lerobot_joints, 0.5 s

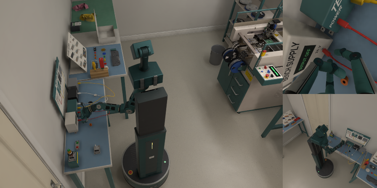R joints -66 12 81 40 -26 138, 256 525 905, 7 56 -83, -10 -82 -56, 32, tips 0 29 106, 19 11 152, -19 11 152. Torso joints 765. Base. Camera -1047 336 2606, 63 -18 -75, -30 -96 -1
{"j1.pos": -65.8, "j2.pos": 12.5, "j3.pos": 81.3, "j4.pos": 40.4, "j5.pos": -25.9, "j6.pos": 137.7, "grip.pos": 22, "thumb_x.pos": 0.0, "thumb_y.pos": 29.4, "thumb_z.pos": 106.3, "index_x.pos": 19.3, "index_y.pos": 11.1, "index_z.pos": 152.4, "middle_x.pos": -18.7, "middle_y.pos": 10.8, "middle_z.pos": 152.0, "t1.pos": 765.4, "forward.pos": 0.0, "left.pos": 0.0, "turn_left.pos": 0.0}

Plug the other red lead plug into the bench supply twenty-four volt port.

{"j1.pos": -65.8, "j2.pos": 12.4, "j3.pos": 81.4, "j4.pos": 40.3, "j5.pos": -26.0, "j6.pos": 137.8, "grip.pos": 4, "thumb_x.pos": 0.0, "thumb_y.pos": 29.7, "thumb_z.pos": 106.5, "index_x.pos": -2.7, "index_y.pos": -1.7, "index_z.pos": 139.5, "middle_x.pos": 3.8, "middle_y.pos": -2.5, "middle_z.pos": 138.7, "t1.pos": 765.4, "forward.pos": 0.0, "left.pos": 0.0, "turn_left.pos": 0.0}
